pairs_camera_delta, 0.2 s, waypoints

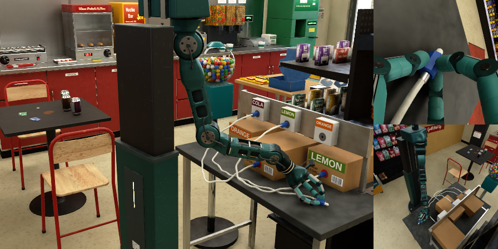R 503 282 1478, 63 68 -37, -37 -16 -92, 12, tips 0 -18 151, 7 4 147, -15 8 151. Base. Camera 739, 0 -95 -31

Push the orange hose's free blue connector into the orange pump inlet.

position x=-1 y=+3 z=+1 rotation rx=+0.3 ry=-0.1 rz=+0.5 grip=+17 thumb thumb_x=+0 thumb_y=+34 thumb_z=-24 index index_x=-30 index_y=-18 index_z=-28 middle middle_x=+38 middle_y=-23 middle_z=-35 | base forward=+0 left=+0 turn_left=+0.0
